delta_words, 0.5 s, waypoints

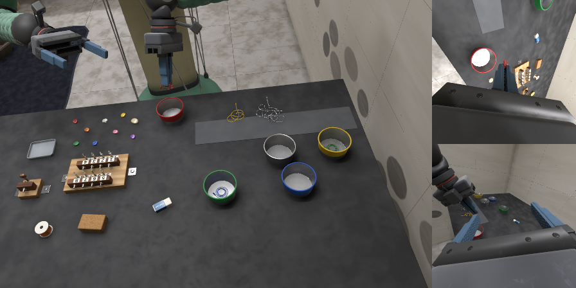R -375 484 670, 82 7 -57, -49 -41 -77, 110. L -195 585 679, -8 84 -54, -34 -53 -77, 3. Camera 1512, -9 78 61, 99 11 0

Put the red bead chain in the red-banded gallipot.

R up 1 tipaway 0 L left 12 down 1 away 9 tipnear 1 close 3
